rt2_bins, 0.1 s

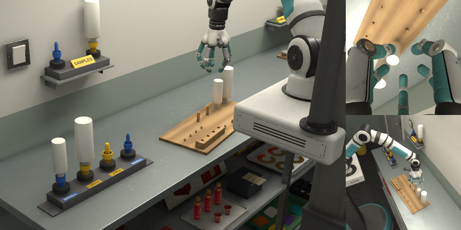R 570 -270 207, 0 1 -100, 99 -15 0, 55, tips 0 -35 146, 34 -11 146, 21 29 146, -21 29 146, -35 -11 146. Base. Camera -490 1265 865, 57 -70 -42, -76 -64 4

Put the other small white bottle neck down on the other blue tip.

0 129 117 119 128 128 128 165 128 128 128 128 128 128 128 128 128 128 128 128 128 128 128 128 128 128
